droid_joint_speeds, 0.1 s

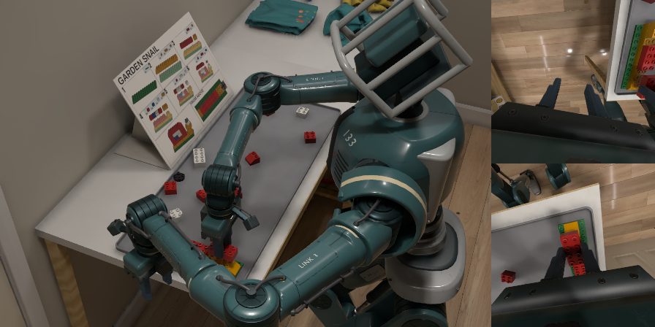R joints 84 -8 -95 81 -95 86 100, 375 129 82, 0 -1 -100, 18 98 -1, 30. L joints 94 61 -96 101 91 -88 13, 461 317 141, 0 1 -100, -45 -89 -1, 46. Torso joints 356. Base. Camera 73 1073 1188, 19 -73 -65, -97 -25 -1

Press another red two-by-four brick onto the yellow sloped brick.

[0.00, 0.00, 0.00, 0.01, 0.00, -0.01, 0.00, 0.82, 0.00, 0.00, 0.00, 0.00, 0.00, 0.00, 0.00, 0.58, 0.000, 0.000, 0.000, 0.00]
